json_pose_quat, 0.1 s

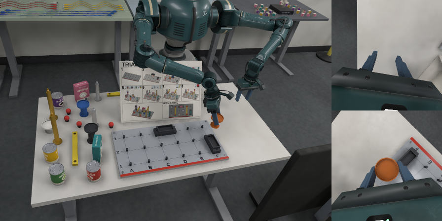R 549 26 122, 22 34 -91, 84 -55 0, 59. L 402 254 100, -1 0 -100, 1 -100 0, 52. Base. Camera 1332 -577 934, -70 30 -65, 29 95 12
{"right": {"position": [0.549, 0.026, 0.122], "rotation": [0.098, -0.860, -0.465, -0.183], "gripper": 0.059}, "left": {"position": [0.402, 0.254, 0.100], "rotation": [0.001, -1.000, -0.006, 0.003], "gripper": 0.052}, "base": [0.000, 0.000, 0.000]}

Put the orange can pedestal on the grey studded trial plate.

{"right": {"position": [0.569, -0.024, 0.122], "rotation": [0.093, -0.871, -0.447, -0.183], "gripper": 0.046}}
